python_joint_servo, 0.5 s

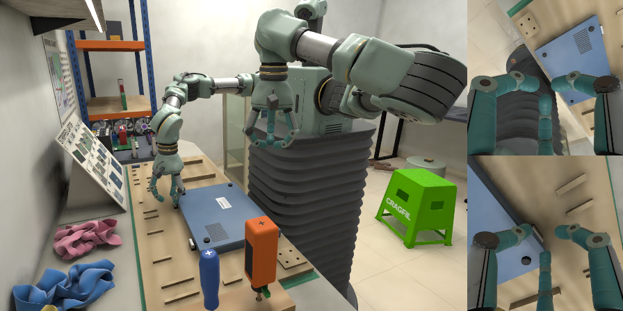R joints 93 6 -109 77 -111 85 -74, 544 13 52, 5 0 -100, 50 -87 3, 37, tips 0 -28 147, 21 12 146, -24 14 147. L joints 108 63 -78 128 -116 134 19, 348 292 276, 0 0 -100, 100 -1 0, 19, tips 0 17 132, 15 -9 133, -15 -9 133. Torso joints 337. Base. Camera 659 809 467, -37 -87 -33, -92 39 0
right.servo_j([1.620, 0.108, -1.897, 1.349, -1.933, 1.488, -1.295])
right.gripper.move(0.037)
right.move_thumb(0.000, -0.028, 0.147)
right.move_index(0.021, 0.012, 0.146)
right.move_middle(-0.024, 0.014, 0.147)
left.servo_j([1.878, 1.093, -1.364, 2.229, -2.029, 2.345, 0.328])
left.gripper.move(0.019)
left.move_thumb(0.000, 0.017, 0.132)
left.move_index(0.015, -0.009, 0.133)
left.move_middle(-0.015, -0.009, 0.133)
torso.move(0.337)
base.move(0.000, 0.000, 0.000)

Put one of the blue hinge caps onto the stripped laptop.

right.servo_j([1.603, 0.106, -1.902, 1.341, -1.938, 1.470, -1.310])
right.gripper.move(0.035)
right.move_thumb(0.000, -0.026, 0.146)
right.move_middle(-0.023, 0.013, 0.147)
